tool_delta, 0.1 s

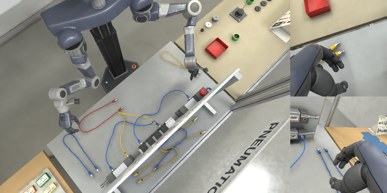R -406 1072 77, 24 94 -23, -10 -21 -97, 27, tips 15 26 124, 24 68 126, 6 68 125, -10 41 66, -22 39 60. L 352 1231 448, -2 89 -46, -57 -39 -72, 28, tips 15 -25 124, 24 -68 125, 6 -68 125, -10 -40 66, -22 -39 60. Base. Camera 2173, 0 97 24, 100 0 0

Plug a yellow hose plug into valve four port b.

R500500500 L493468488518497498499t500500500i500500500m500499500r500500500l501500500 B500500500
